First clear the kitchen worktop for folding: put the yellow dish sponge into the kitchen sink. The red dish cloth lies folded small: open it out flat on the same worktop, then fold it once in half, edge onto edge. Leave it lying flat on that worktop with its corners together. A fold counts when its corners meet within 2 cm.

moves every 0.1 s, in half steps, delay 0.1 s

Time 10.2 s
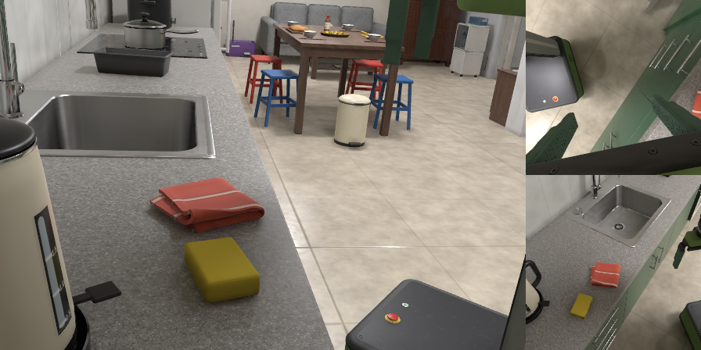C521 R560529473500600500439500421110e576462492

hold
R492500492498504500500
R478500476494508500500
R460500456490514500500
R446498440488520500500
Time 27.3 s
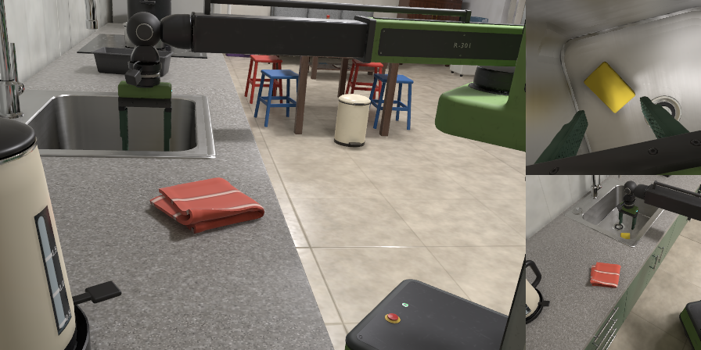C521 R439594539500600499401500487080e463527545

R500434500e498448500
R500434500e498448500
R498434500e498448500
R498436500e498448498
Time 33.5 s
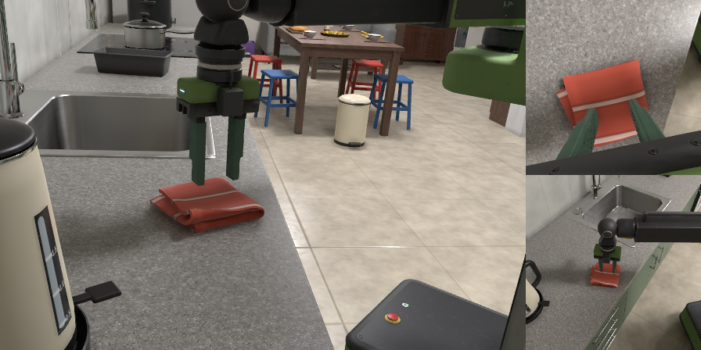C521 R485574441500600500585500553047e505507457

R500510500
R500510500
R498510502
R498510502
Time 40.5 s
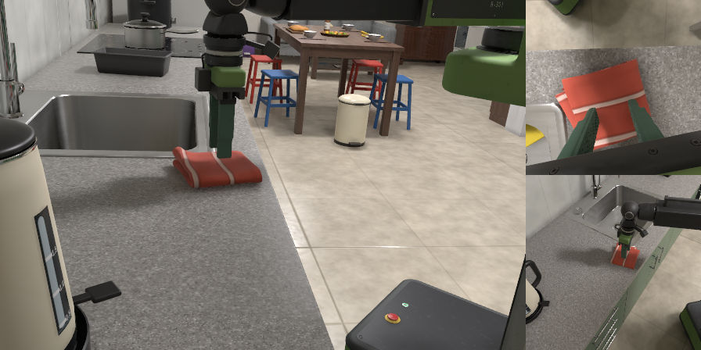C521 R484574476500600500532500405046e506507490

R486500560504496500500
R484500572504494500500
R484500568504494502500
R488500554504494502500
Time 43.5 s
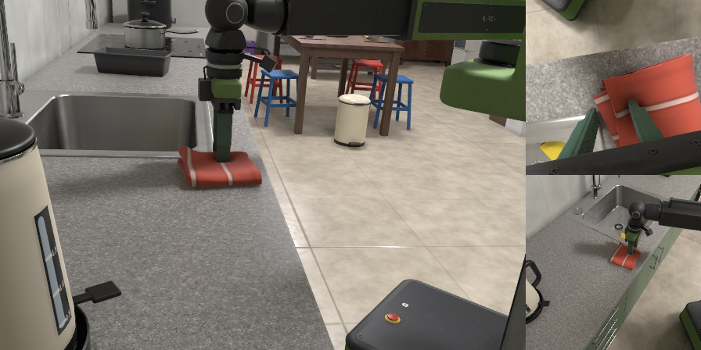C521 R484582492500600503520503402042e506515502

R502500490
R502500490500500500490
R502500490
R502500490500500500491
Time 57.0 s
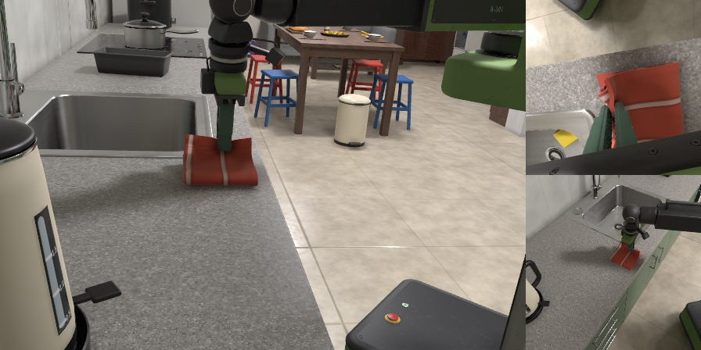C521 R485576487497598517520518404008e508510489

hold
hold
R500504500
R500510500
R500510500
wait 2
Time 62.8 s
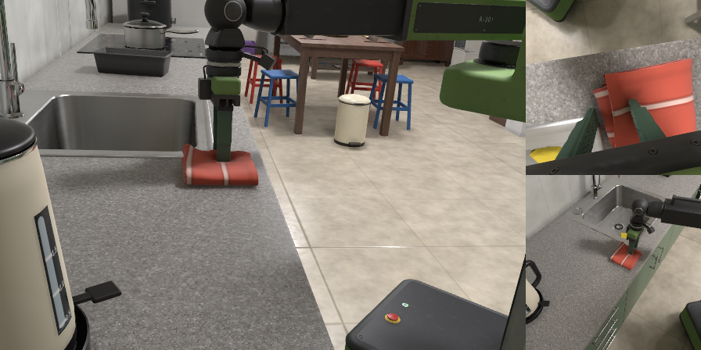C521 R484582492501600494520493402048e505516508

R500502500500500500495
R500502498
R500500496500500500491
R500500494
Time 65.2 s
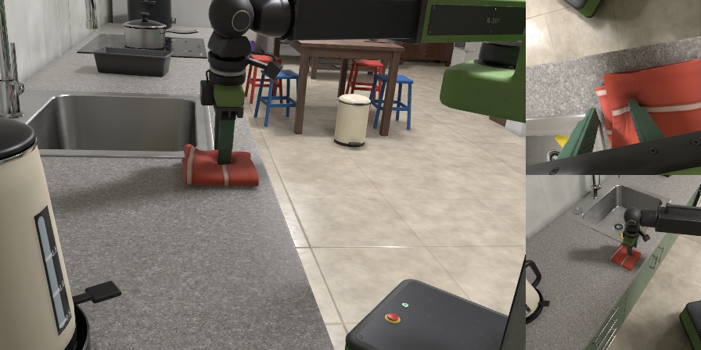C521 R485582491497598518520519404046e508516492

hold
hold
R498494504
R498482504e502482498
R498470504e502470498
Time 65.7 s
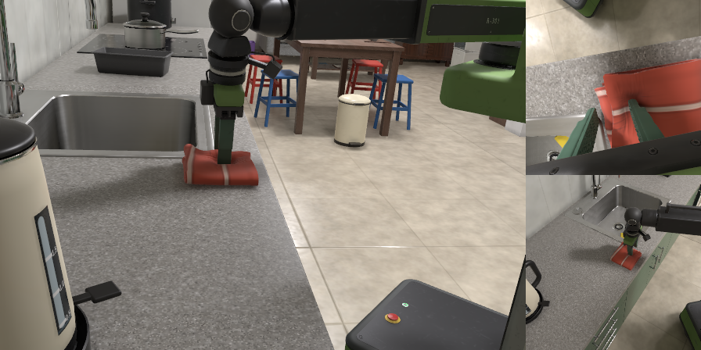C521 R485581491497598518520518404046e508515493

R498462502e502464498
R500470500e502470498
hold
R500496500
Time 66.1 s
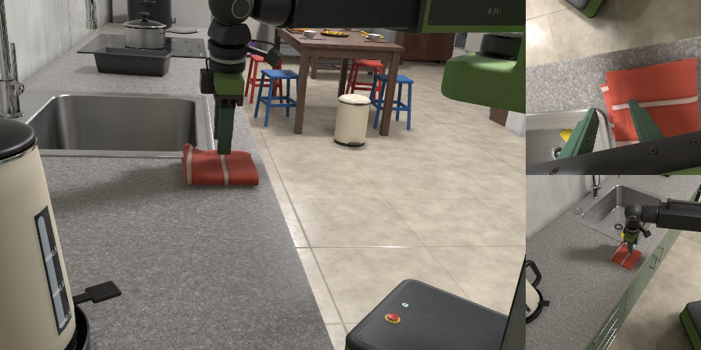C521 R484576492496598519520519404046e508510492

hold
hold
R488500496496502500500
R474502492492504500500
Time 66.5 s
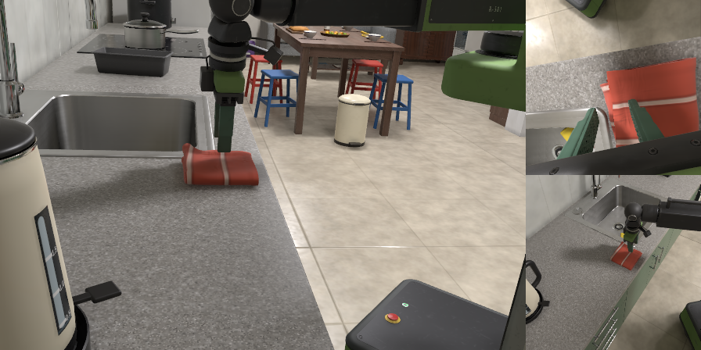C521 R484575492496598519520519404046e507510492

R456504488488506498500
R446506486484506498500
R450504488486506498500
R460504490488504498500
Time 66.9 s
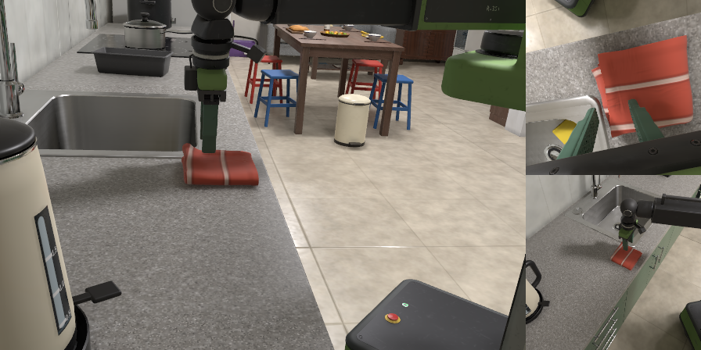C521 R475576489498599511516511402046e498510495

R478502494
R490500498496502500500
hold
hold
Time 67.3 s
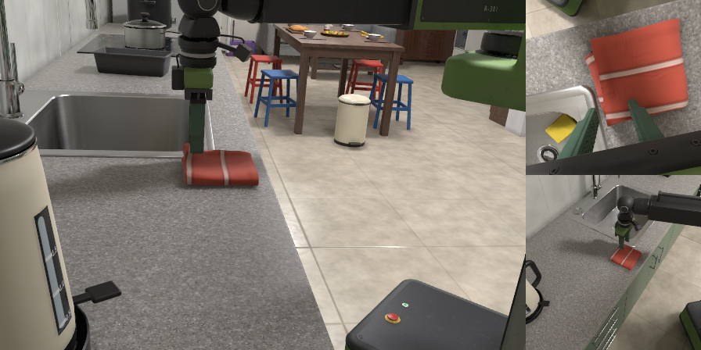C521 R472576489499600507515508401046e495510496

R500500500
R500502500
R500510500e500510498
R500522500e500522498
R500532500e500532498
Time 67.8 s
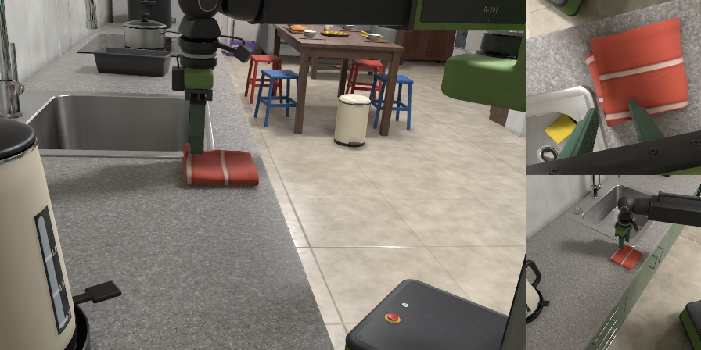C521 R472578489499600507515508401046e495511496

R500530500e500530498
hold
hold
hold
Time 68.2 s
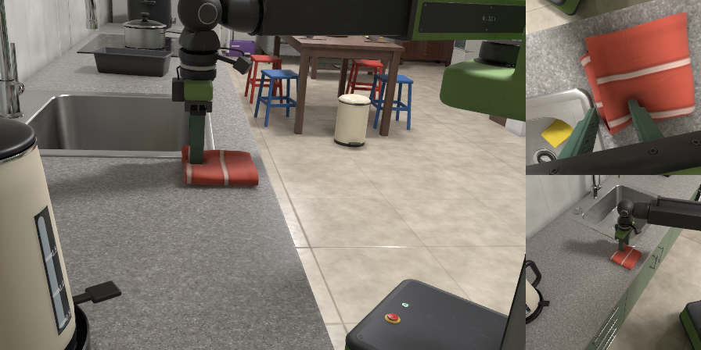C521 R473582488499600507515507401046e495515496

hold
R500500496502500500491
R500500492502500500482
R502500490
R502500490500500500490
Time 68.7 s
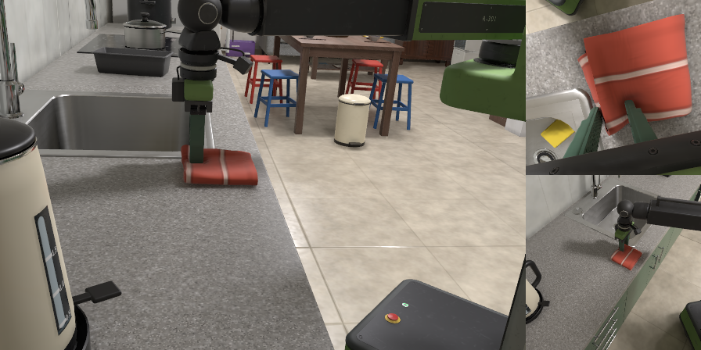C521 R473582487499600508515508401028e495515494

R502500490
R500500488500500500490
R500500488
R500500488500500500495
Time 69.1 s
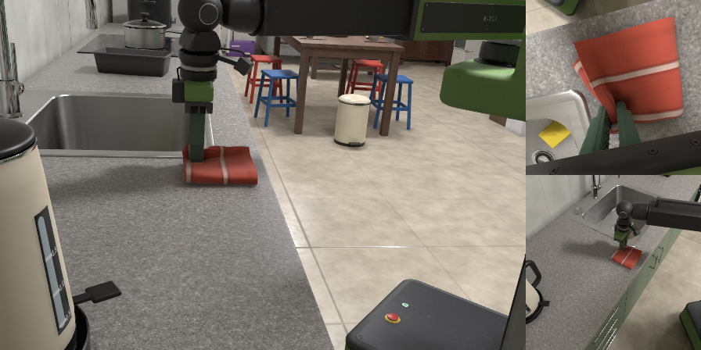C521 R473582486499600508514508401011e495515493

R502500488500500500495
R502500488
hold
hold
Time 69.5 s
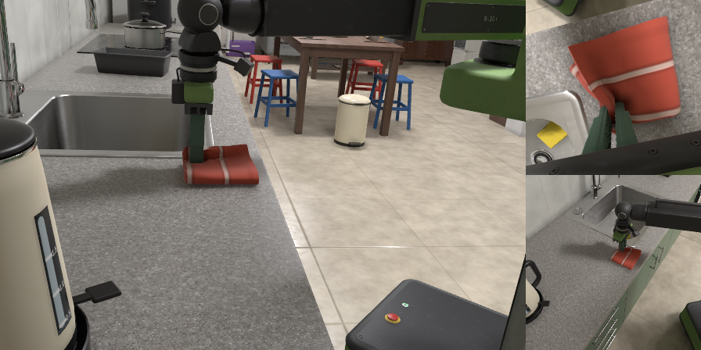C521 R473582484499600508514508401009e496515491

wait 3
R500496498
R500484498e500484500
R500470498e500470500
R500462498e500464500
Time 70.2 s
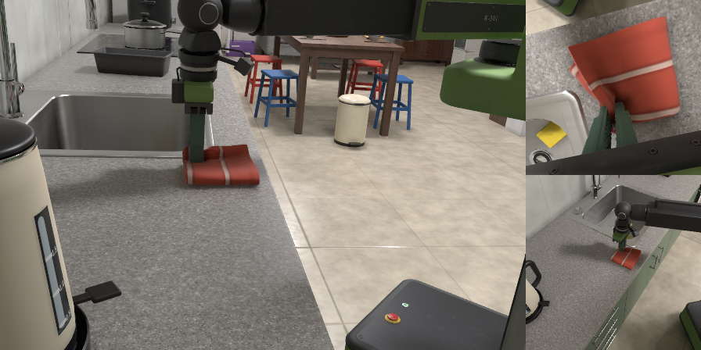C521 R473580483499600508514508401009e496513491

R500470500e500470500
hold
hold
hold
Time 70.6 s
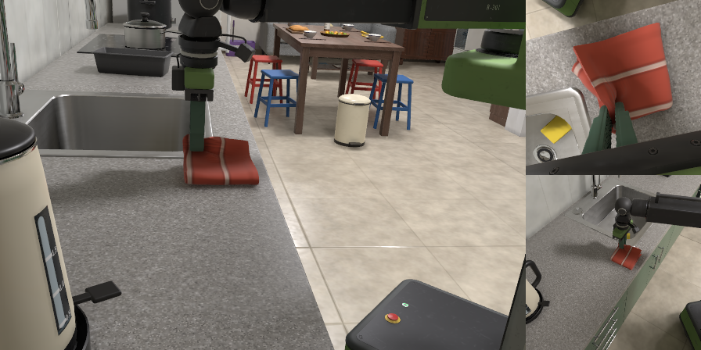C521 R473576483499600508514508401009e496509491

hold
R500500500500500500508
hold
hold
hold
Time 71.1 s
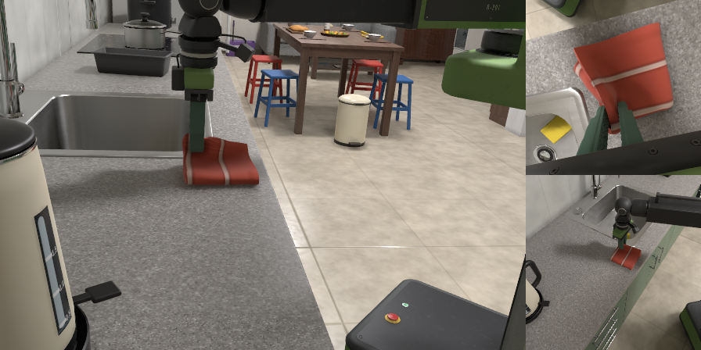C521 R473576483499600508514508401017e496509491

hold
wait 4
R500500500500500500505
hold
hold
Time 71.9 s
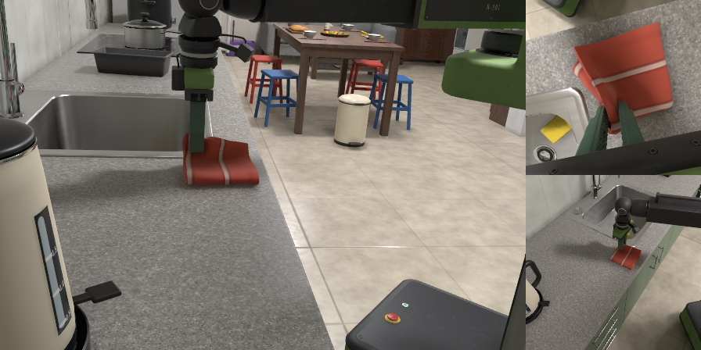C521 R473576483499600508514508401022e496509491

hold
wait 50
R500500500500500500490
R500500500500500500490
R500500500500500500490
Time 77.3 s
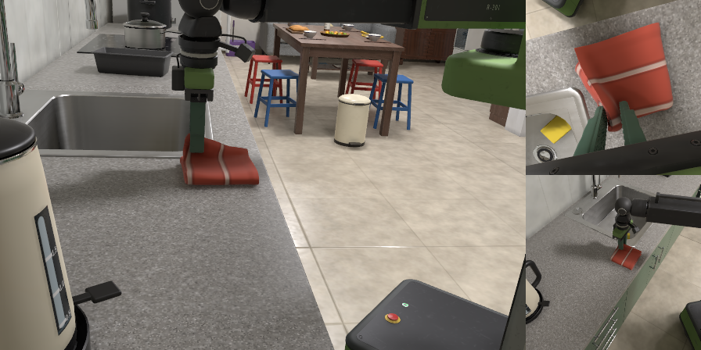C521 R473576483499600508514508401012e496509491

R500500500500500500494
R500500502500500500494
hold
hold
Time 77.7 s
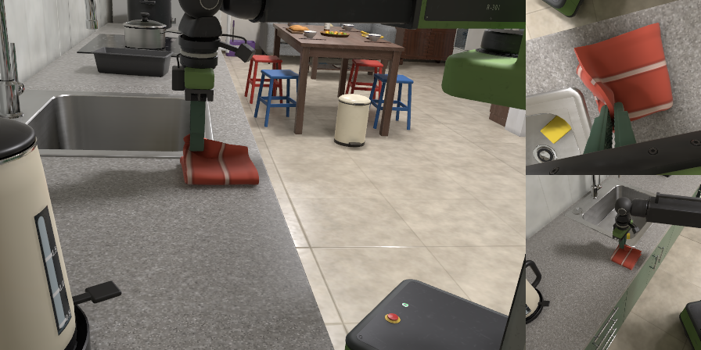C521 R473576483499600508514508401007e496509491

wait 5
R500498496506500500500
R500496492514500502500
R500492484524500502500
R502486478532500504500
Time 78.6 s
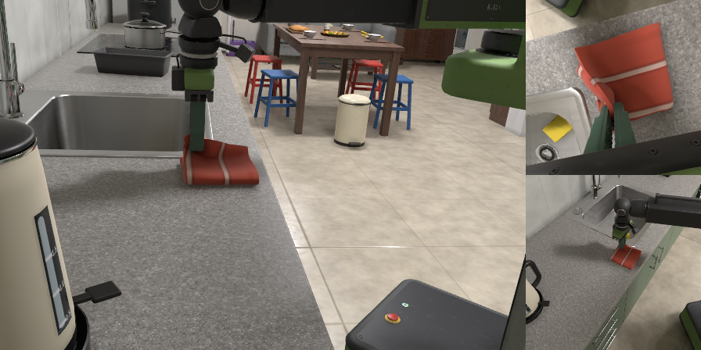C521 R473575483498599513514513402007e496509485

R506480460536500504500
R508478442534500506500
R510484428522498508500
R510492426508498510500
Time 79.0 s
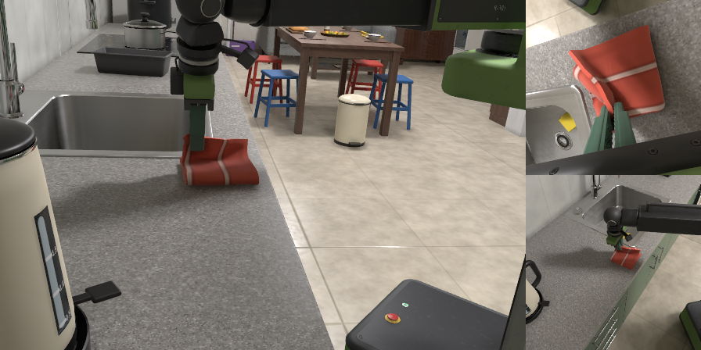C521 R474572474496594533514533407007e498509465

R510498436498498510500
R508502450496498510500
R504502470
R502500488498500502500
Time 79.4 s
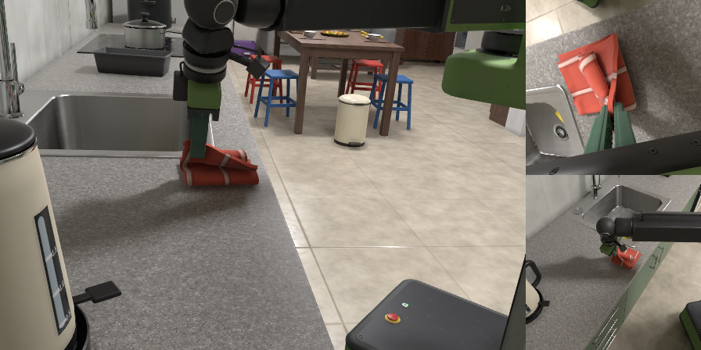C521 R476572463489594533513535407007e502509457

hold
hold
hold
R500504488496500500500
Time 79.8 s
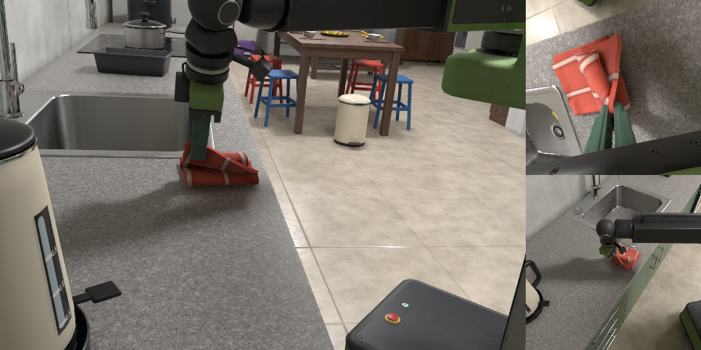C521 R476572463489594533513534407007e502509457

R502508474488500500500
R504514458482498498500
R508516450476498496500
R508516440470498494500
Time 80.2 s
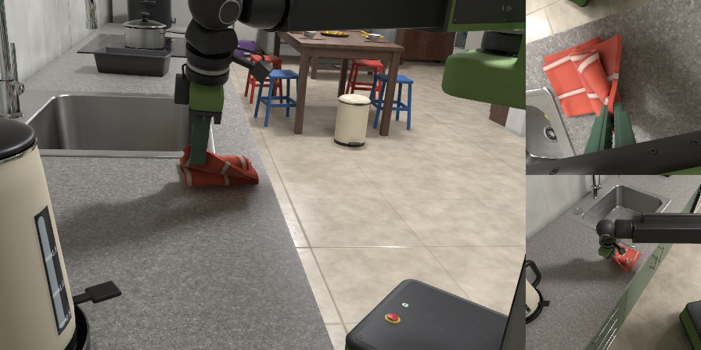C521 R476573457489596525514527405007e503509457

R508512438468500494500
R508508436468500494500
R508504440470500494500
R506502450476500494500
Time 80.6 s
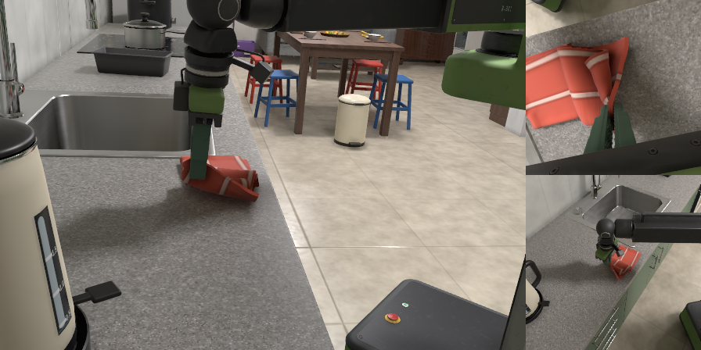C521 R478576446493600507515508401007e502509458

R506500462482500496500
R504500478
R502500490494500500540
R500500498498500500540
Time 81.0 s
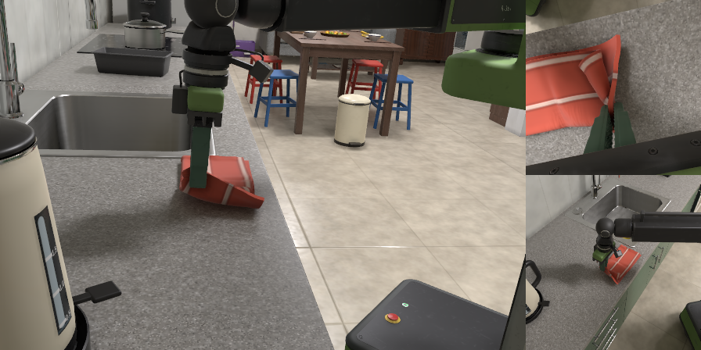C521 R479576440495600497515498401009e501509458

R500500500498500500540
R500500500500500500540
R500500500500500500532
hold
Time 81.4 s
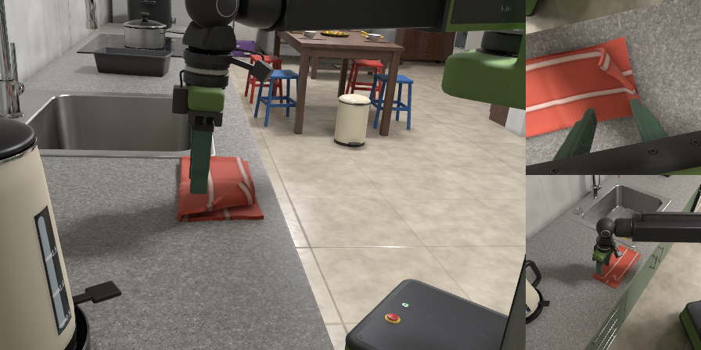C521 R479576439495600496515497401073e501509458

hold
hold
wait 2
R504500506500510498497
R508500512500522498500
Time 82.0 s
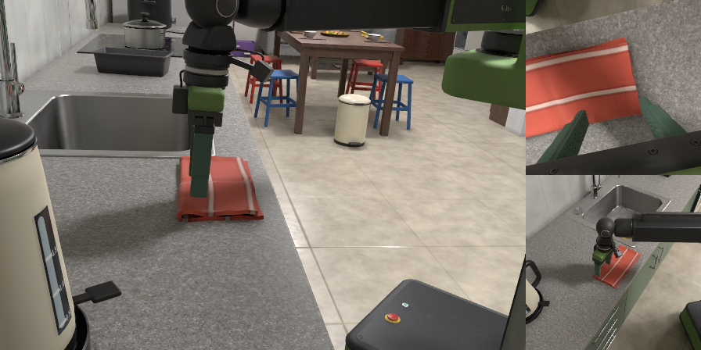C521 R479576440495600496513497401074e501509458

R514500520498538498496
R518500526498548498491
R522500530498558496500
R522500532500562496495
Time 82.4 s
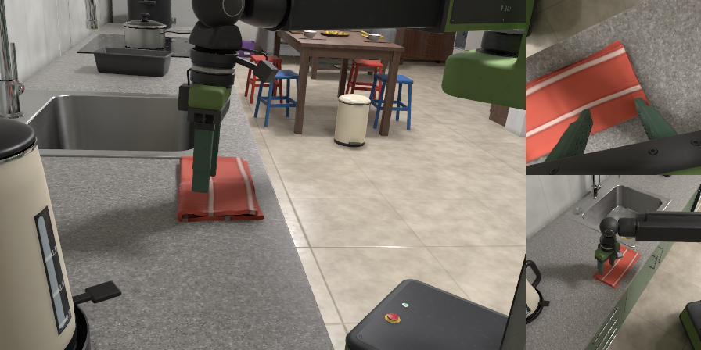C521 R482576444496600497485496401065e504509462

R524500534500566496500
R524500534500566496495
R524500534500566496500
R524500534500566496495
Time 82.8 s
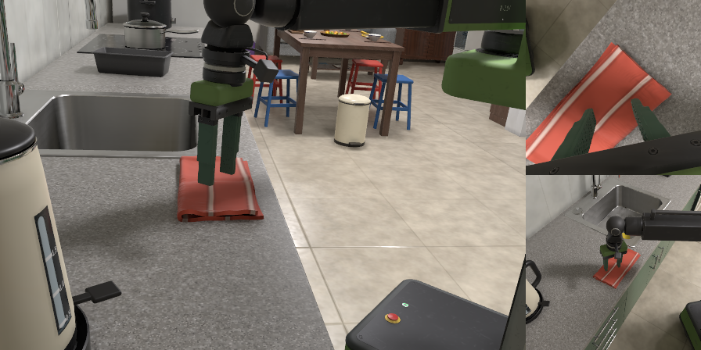C521 R486576450497600498446497416055e508509467

R524500534500566496500
R524500534500566496495
R524500534500566498500
R524500534500566498496
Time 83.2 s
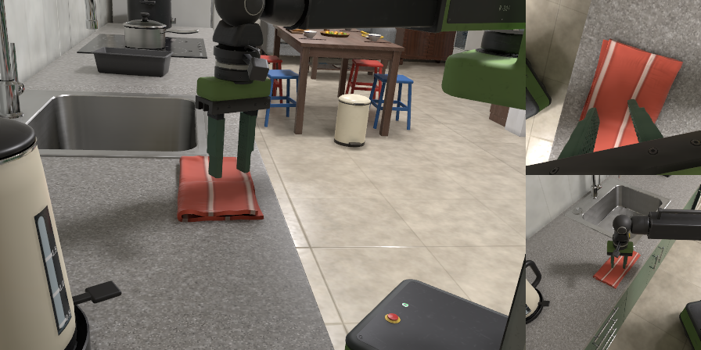C521 R492576457498600499413498450041e512509472

R524500532500562498500
R520500528502556498500
R516500522502544498500
R512500516502532498500
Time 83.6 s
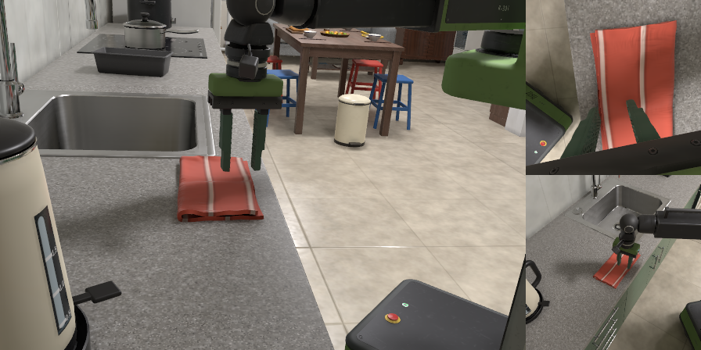C521 R495576461499600500402499479041e515509477

R508500510500518498500
R504500504500508500497
R500500500500502500500
hold
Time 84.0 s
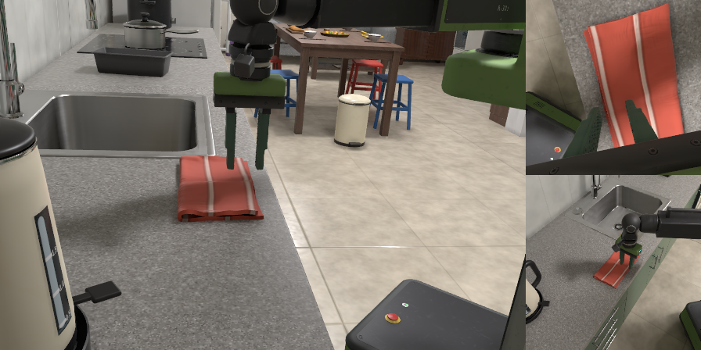C521 R496576462500600500401500487038e516509478

hold
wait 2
R500504500
R500518500e500518500
R500532500e500534500
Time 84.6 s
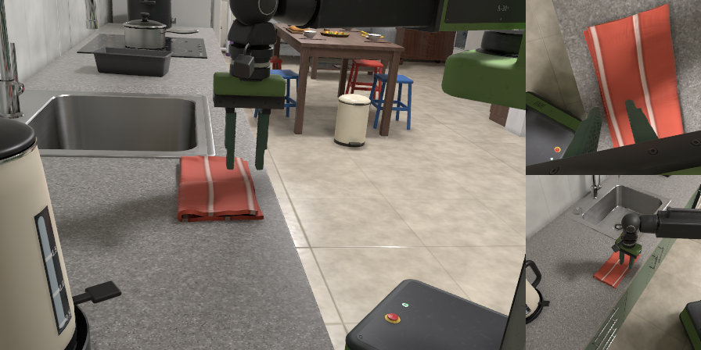C521 R496576462500600500401500487038e516510478

R500542500e500542500
R500536500e500536500
hold
hold
